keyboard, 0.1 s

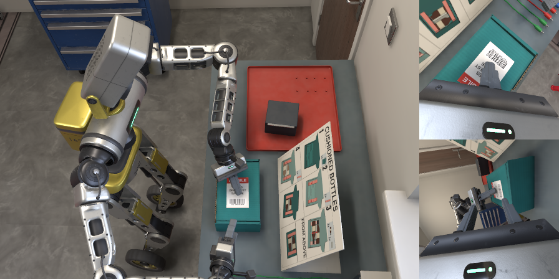R -20 1275 444, 25 30 92, -1 95 -31, 55. L -1 1342 604, 26 79 -56, -90 0 -43, 0. Base. Camera 1438, -6 85 52, 100 7 0

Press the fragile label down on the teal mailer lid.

L> r3 s4
